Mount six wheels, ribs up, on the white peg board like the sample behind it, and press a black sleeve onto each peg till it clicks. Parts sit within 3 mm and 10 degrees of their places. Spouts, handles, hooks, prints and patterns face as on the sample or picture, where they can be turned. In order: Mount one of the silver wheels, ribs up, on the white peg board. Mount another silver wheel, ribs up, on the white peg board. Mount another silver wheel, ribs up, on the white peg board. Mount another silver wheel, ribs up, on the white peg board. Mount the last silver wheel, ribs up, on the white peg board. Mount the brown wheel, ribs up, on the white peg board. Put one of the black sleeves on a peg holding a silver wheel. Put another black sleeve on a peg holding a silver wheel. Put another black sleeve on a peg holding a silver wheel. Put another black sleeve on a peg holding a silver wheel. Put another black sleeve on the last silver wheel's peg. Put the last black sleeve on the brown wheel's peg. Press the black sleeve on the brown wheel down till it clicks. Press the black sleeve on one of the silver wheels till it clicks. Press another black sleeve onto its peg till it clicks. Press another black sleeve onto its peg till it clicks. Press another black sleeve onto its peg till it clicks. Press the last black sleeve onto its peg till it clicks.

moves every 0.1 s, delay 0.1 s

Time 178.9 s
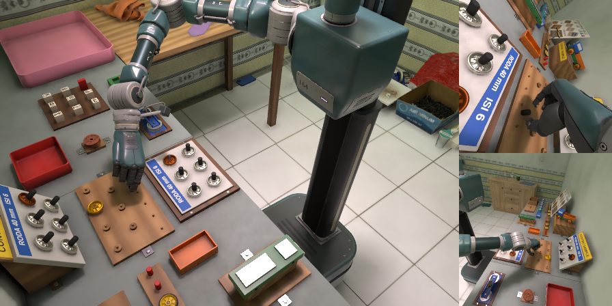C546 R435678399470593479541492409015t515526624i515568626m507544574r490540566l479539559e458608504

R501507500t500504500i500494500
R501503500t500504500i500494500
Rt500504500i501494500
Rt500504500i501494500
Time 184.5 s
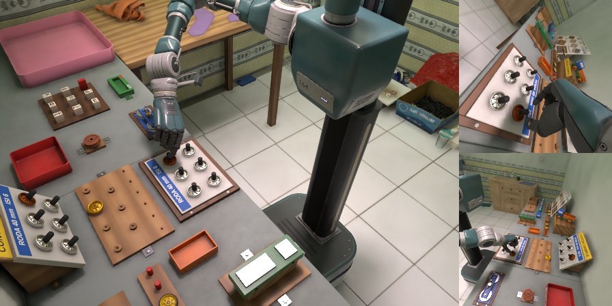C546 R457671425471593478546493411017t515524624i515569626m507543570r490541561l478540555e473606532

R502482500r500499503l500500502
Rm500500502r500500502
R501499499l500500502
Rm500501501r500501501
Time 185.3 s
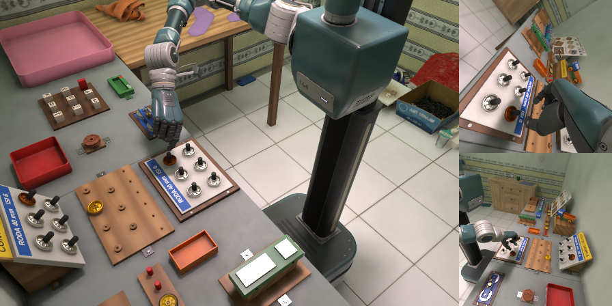C546 R457665425471593478546493411018t524527625i515576626m506544577r490540567l478539559e474605534

Rt535557462i507554476m497598528r493577547l488541544
Rt503559456i509536477m500596493r493598516l476574525
Rt488539470i508517486r496575486l484574498
Rt489516489i504504496m502511492l494536490
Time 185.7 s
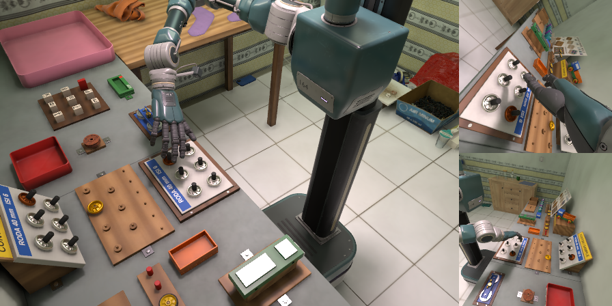C546 R457665425471593478546493411032t568594580i523638602m503644611r483624614l460594603e474605534

Rt497500502i499493507m500492507r500510491l500510493
Rt497486510i492463525m499452521r501482511l501493504
Rt488472513i491431527m500411500r504429514l508461511
Rt476459507i495422515m502412466r507404481l517429491
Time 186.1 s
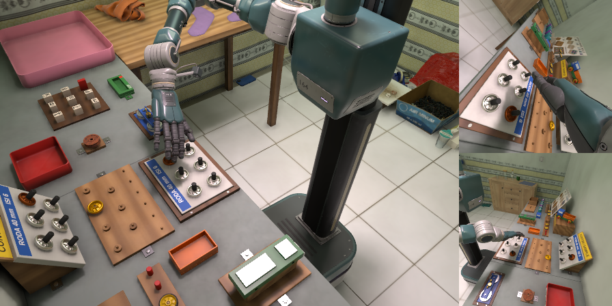C546 R457665425471593478546493411008t556595584i520619618m503618624r483629611l459611596e474605534

Rt469456495i499444501m503447450r506427453l516436467
Rm502484465r504471453l519469460
Rt488484495i500492498l506495475
Rt493495498r500500492l501500491
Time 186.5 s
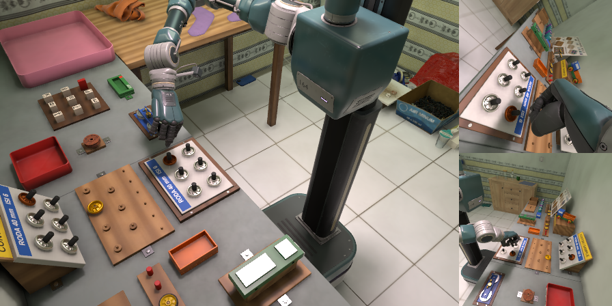C546 R457665425471593478546493411000t526547583i517552626m506544576r490540570l478539566e474605534

Rt497498498i500497499l500500496
R500503500498499495500r500500499
R498508501496498490500
R496513502495497486500
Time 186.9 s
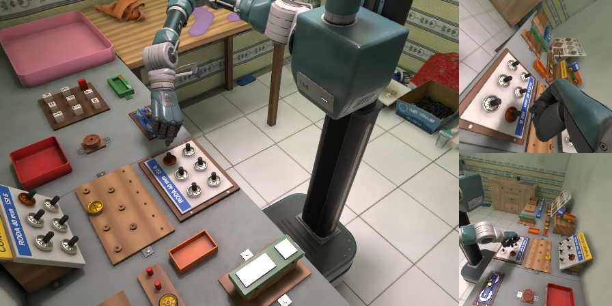C546 R457666425476594476546489412000t522544581i517548625m506544574r490540566l478539560e474605534

R496514502495497485500
R497513502495497486500
R498510501496498488500
R500509501497499492500
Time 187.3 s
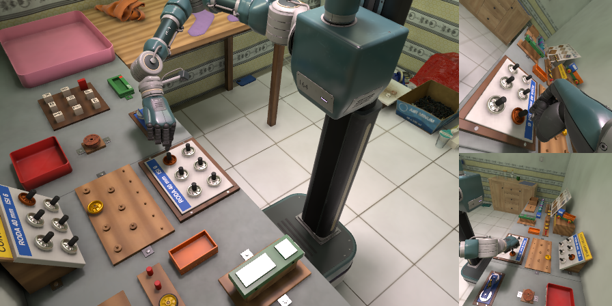C546 R456672425496595469546474415000t521544580i517548625m506544574r490540566l478539560e473608532

R501508500
R502509499
R502510498i500499500
R501513498
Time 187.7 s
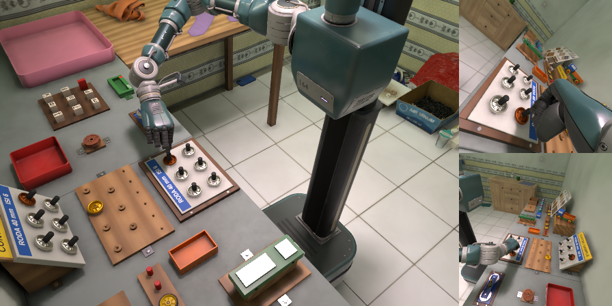C546 R456674425501594466545470416000t521544580i517547624m506544574r490540566l478539560e472610531

R501515498
R501515499i500502501
Ri500502501
hold
Ri499503501
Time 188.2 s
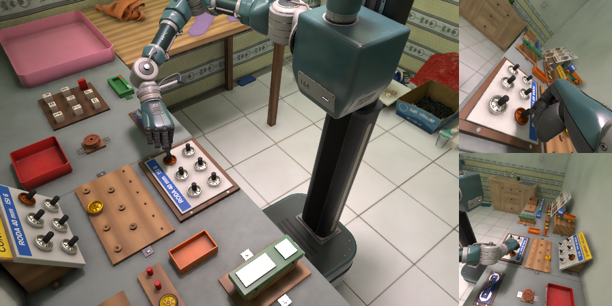C546 R456674425501594466545469416000t521544580i518546624m506544574r490540566l478539560e472611530

R501513500
R501506501
R502497499502499500500i499504501
R511489486e494491494
R521485472501498501500e489490485
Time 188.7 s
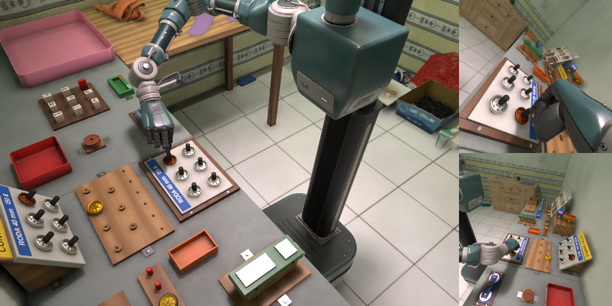C546 R456674425501594467545470416000t521544580i517548624m506544574r490540566l478539560e472611531

R527492466500498501500i500502501e485494479
R525504469500498501500i500502501
R515509481i500501500
R507510493
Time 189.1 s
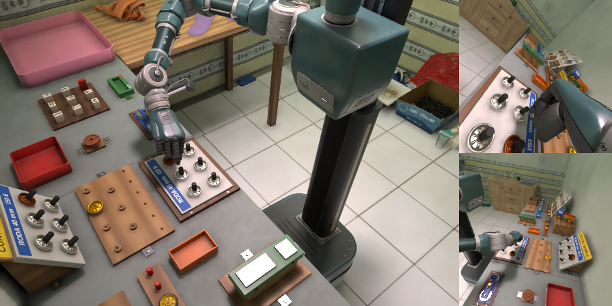C546 R465673412501595468548471417000t521544580i517549625m506544574r490540566l478539560e466608523

R502509499
R501510499
R501513499i500501500
R501515499
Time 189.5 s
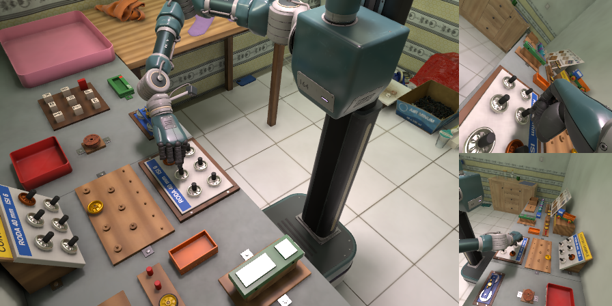C546 R466675411501594467548470417000t521544580i518546624m506544574r490540566l478539560e465609521

Ri499503501
hold
Ri499505502
Ri500502501
R501513500i499504501
R501506501i499504501
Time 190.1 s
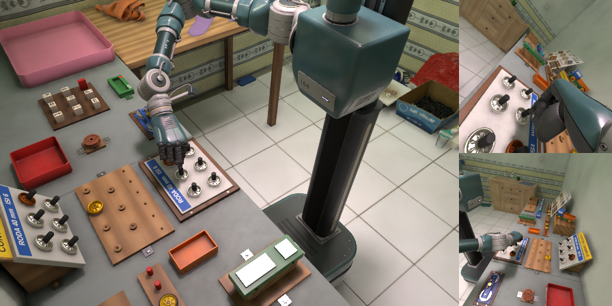C546 R466674411501594466548470418000t521544580i518546624m506544574r490540566l478539560e465609521

R502497499
R511489486501499500500
R521485472500498500500
R526492466i500502501
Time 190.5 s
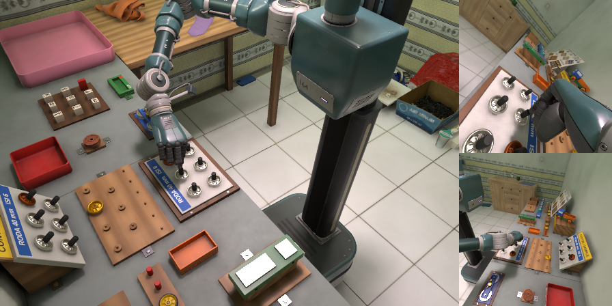C546 R467673409502594467548470417000t521544580i517546624m506544574r490540566l478539560e464608519

R524503470500498500500
R515509482
R506511493
R501510499
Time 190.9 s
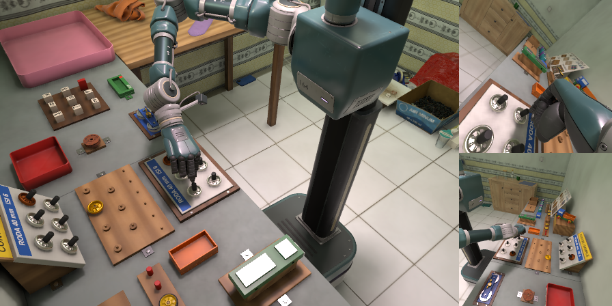C546 R475673398503595468550471419000t521544580i517548625m506544574r490540566l478539560e459606508

R502510499
R502513499i500499500
R501515499
R501515499
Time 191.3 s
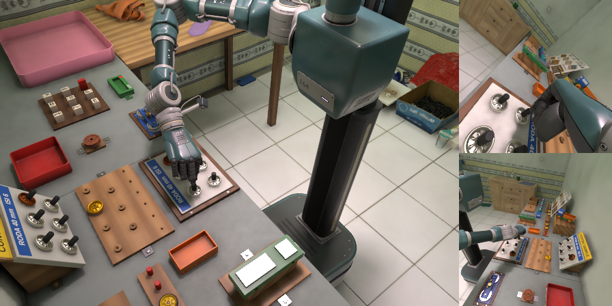C546 R475674397503594466550470419000t521544580i517548624m506544574r490540566l478539560e459607507

hold
hold
Ri499502501
R500514501
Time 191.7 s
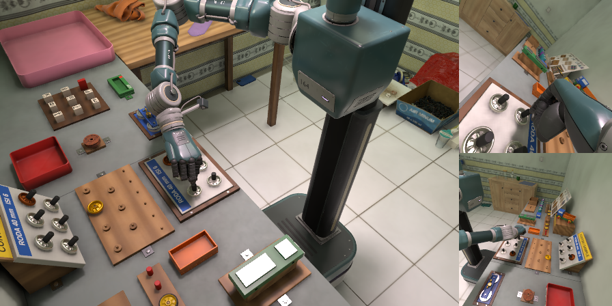C546 R476674397503594466550469419000t521544580i518546624m506544574r490540566l478539560e459608507

R500506502i499503501
R502496503
R514489510501499501500
R526485518501497501500
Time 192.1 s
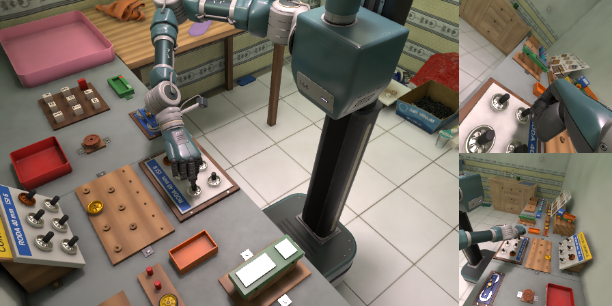C546 R476674398503594467550470419000t521544580i517549625m506544574r490540566l478539560e459607507

R533493523500496501500i500499500
R530503520500497500500
R519510512
R508510504
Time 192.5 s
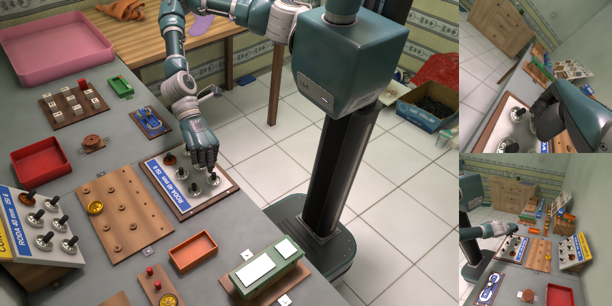C546 R487672406504594467554471421000t521544580i517548625m506544574r490540566l478539560e462603514

R502511499
R501511498
R501513499
R501515499501499500500
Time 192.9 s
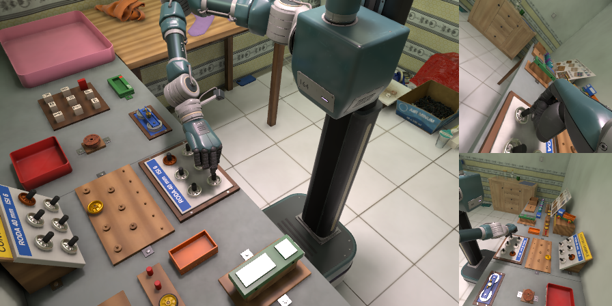C546 R488675406504594467554470421000t521544580i517547624m506544574r490540566l478539560e462604514

R501515499i500501500
hold
Ri500501500
hold
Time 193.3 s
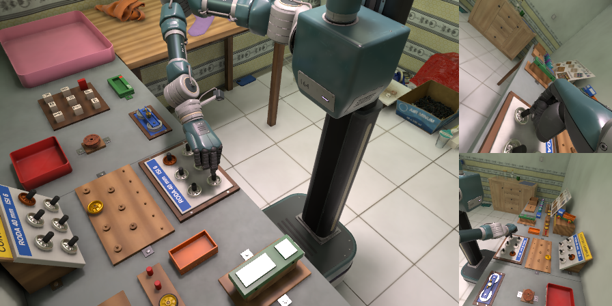C546 R488675406504594466554469422000t521544580i517547624m506544574r490540566l478539560e461605514

R500514500i500502501
R500506501i500501501
R498497504i500502501
R490490515i500499500
R482485528500499501500i499500500
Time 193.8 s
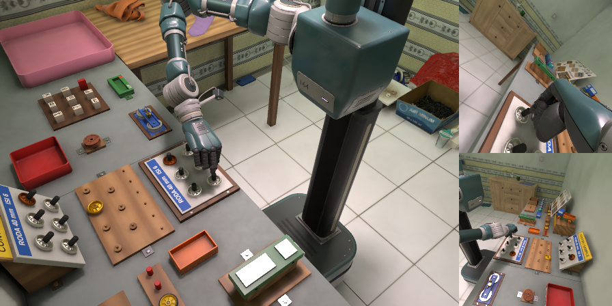C546 R488674407505595468554470421000t521544580i517548625m506544574r490540566l478539560e462605514

R479493535i500501500
R480504531500499500500i500501500
R487510518
R495510506i500499500
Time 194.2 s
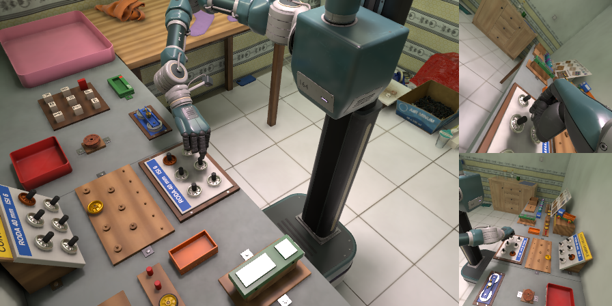C546 R479672419504594467555471422000t521544580i517548624m506544574r490540566l478539560e470607528

R501510499i500500501
R502510497i500499500
R502513498i500501500
R501515498
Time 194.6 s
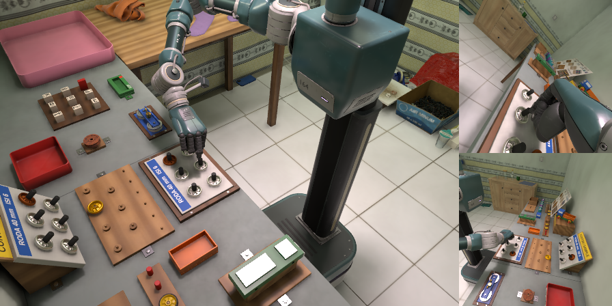C546 R478675420505594467555470422000t521544580i518546624m506544574r490540566l478539560e470609528

Ri500502501
Ri499505502
hold
R501515499i499503501
R501514499i499504501
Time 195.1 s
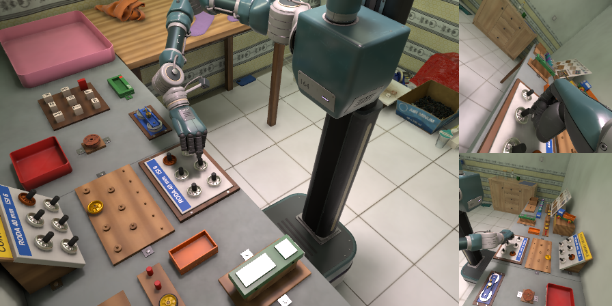C546 R478675420505594467555470422000t521544580i518546624m506544574r490540566l478539560e470609528

R501506500
R499497503
R491489514
R482485527500499501500
R478493534
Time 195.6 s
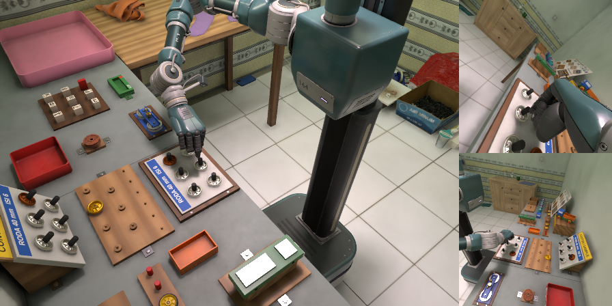C546 R476673422505595468555471422000t521544580i517547624m506544574r490540566l478539560e472609530

R480503531500499500500i500502501
R488510518
R496511506i500501501
R501511499
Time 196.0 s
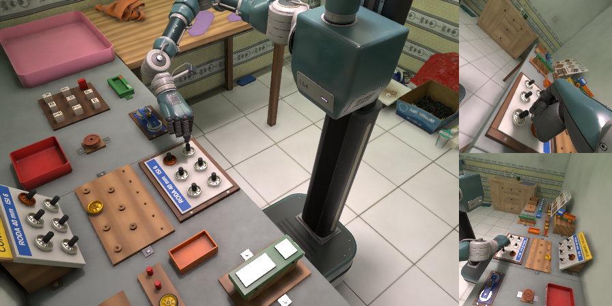C546 R468673434505594467556470423000t521544580i517548625m506544574r490540566l478539560e478609538

R502510498
R502513499i500501500
R501515499
R501516499i499503501e495499496
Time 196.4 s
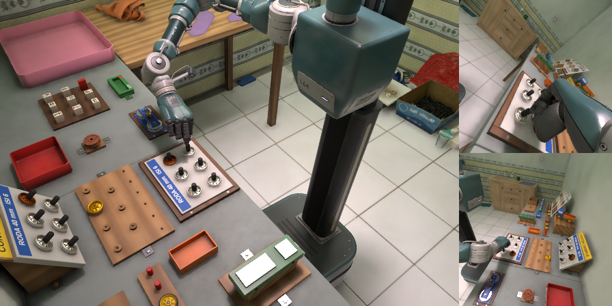C546 R468674434505594467556470423000t521544580i518547624m506544574r490540566l478539560e477610537

Ri499504502e496499496
hold
Ri500501500
R501514498
